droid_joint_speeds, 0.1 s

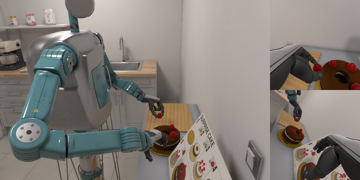R joints -2 64 -20 110 -80 34 126, 383 -262 187, 20 27 -94, 55 77 34, 68, tips 15 5 124, 21 89 125, 4 89 125. L joints 7 31 -49 120 -17 -72 109, 399 117 143, 35 -45 -82, -79 -61 0, 12, tips 15 -29 124, 15 -68 125, 6 -44 67. Torso joints 523. Base. Camera 381 -948 716, -10 93 -37, 100 9 -4

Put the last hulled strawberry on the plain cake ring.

[0.01, 0.00, -0.01, 0.00, -0.02, 0.00, 0.02, 0.28, 0.000, 0.000, 0.000, 0.000, 0.000, 0.000, 0.000, 0.000, 0.000, -0.02, -0.29, -0.16, -0.48, -0.26, 0.28, 0.07, 1.00, 0.000, 0.000, 0.000, 0.000, 0.000, 0.000, 0.000, 0.000, 0.000, 0.000, 0.000, 0.000, 0.00]
